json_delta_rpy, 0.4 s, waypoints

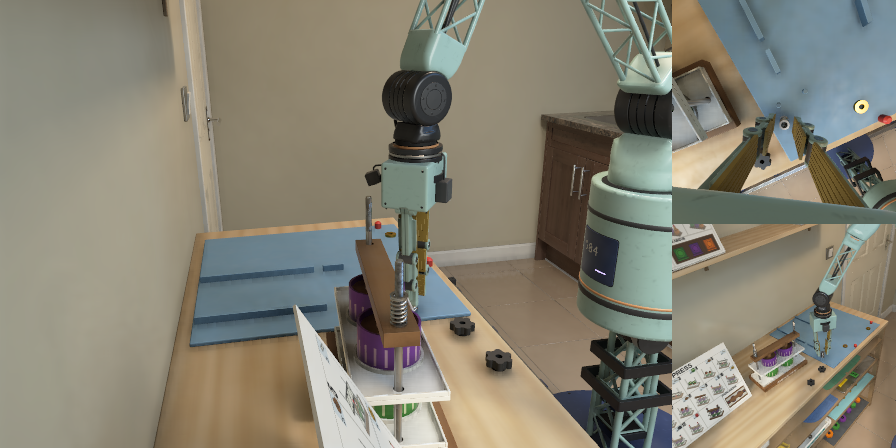R 671 229 54, 0 -1 -100, -58 -81 1, 36. Camera 957 1107 486, -16 -93 -32, -98 17 -3

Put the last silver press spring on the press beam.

{"arm": {"position": {"x": -0.9, "y": -0.2, "z": -6.9}, "rotation": {"roll": 0.0, "pitch": -0.3, "yaw": 0.2}}}
